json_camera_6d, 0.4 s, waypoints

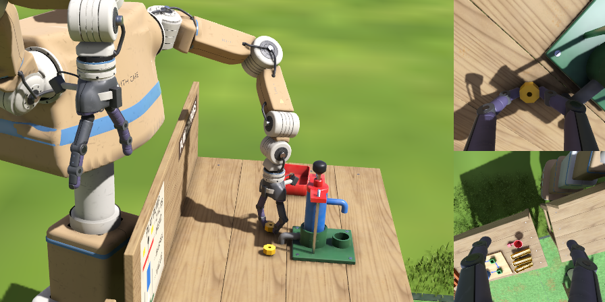R -203 19 1217, -1 92 39, 44 -34 83, 126, tips 0 -74 146, 0 74 147. L 122 211 2093, -3 92 40, 62 33 -71, 25, tips 0 21 145, 0 -20 146. Base. Camera 1034, 3 -92 -40
{"right": {"position": [-0.203, 0.019, 1.217], "rotation": [-0.897, -0.177, 0.406, 0.443, -0.342, 0.829], "gripper": 0.126, "thumb": [0.000, -0.074, 0.146], "index": [0.000, 0.074, 0.147]}, "left": {"position": [0.122, 0.211, 2.093], "rotation": [0.780, -0.225, 0.584, 0.625, 0.332, -0.707], "gripper": 0.025, "thumb": [0.000, 0.021, 0.145], "index": [0.000, -0.020, 0.146]}, "base": [0.000, 0.000, 0.000]}

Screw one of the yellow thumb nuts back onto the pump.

{"right": {"position": [-0.203, 0.019, 1.217], "rotation": [-0.897, -0.177, 0.406, 0.443, -0.342, 0.829], "gripper": 0.126, "thumb": [0.000, -0.074, 0.146], "index": [0.000, 0.074, 0.147]}, "left": {"position": [0.131, 0.150, 2.066], "rotation": [0.650, -0.282, 0.706, 0.759, 0.283, -0.586], "gripper": 0.010, "thumb": [0.000, 0.007, 0.140], "index": [0.000, 0.000, 0.138]}, "base": [0.000, 0.000, 0.000]}
